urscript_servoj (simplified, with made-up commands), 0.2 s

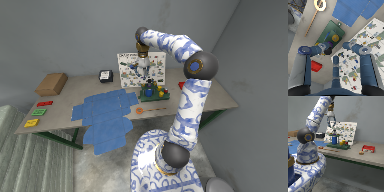R joints -146 -32 -118 80 -29 84 21, 538 54 243, 1 0 -100, 99 11 1, 40, tips 0 -28 147, 24 14 147, -24 14 147. Torso joints 481. Base. Head -10 51. Camera 15 138 679, 61 -11 -78, -17 -99 0
servoj([-2.5546, -0.5659, -2.0572, 1.4008, -0.4986, 1.4597, 0.3742])
rq_move(184)
set_thumb([0.000, -0.028, 0.147])
set_index([0.024, 0.014, 0.147])
set_middle([-0.024, 0.014, 0.147])
set_torso([0.481])
set_base([0.000, 0.000, 0.0000])
set_head([-0.1713, 0.8969])

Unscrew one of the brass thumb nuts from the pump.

servoj([-2.5509, -0.5664, -2.0563, 1.4088, -0.4990, 1.4508, 0.3743])
rq_move(182)
set_thumb([0.000, -0.029, 0.147])
set_middle([-0.025, 0.014, 0.147])
set_head([-0.1733, 0.8944])
